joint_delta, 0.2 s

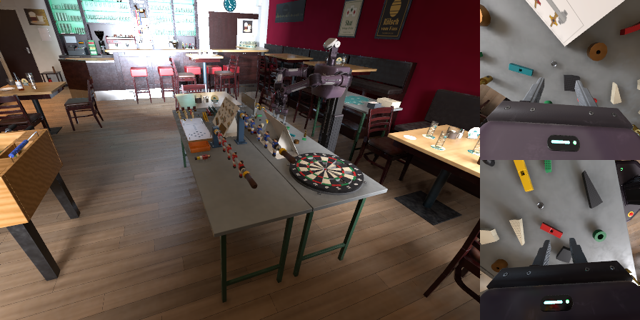R joints 85 41 -104 99 -73 -7 84, 461 -177 121, 0 1 -100, -90 44 0, 38. L joints 94 1 -120 72 -63 12 22, 510 -17 122, 1 0 -100, 61 -79 0, 62. Torso joints 785. Base. Camera 1640 1713 852, -34 -80 -50, -93 38 2

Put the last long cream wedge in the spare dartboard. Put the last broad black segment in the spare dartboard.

R500498500499499500502500 L500503500502501499500500 B493473492
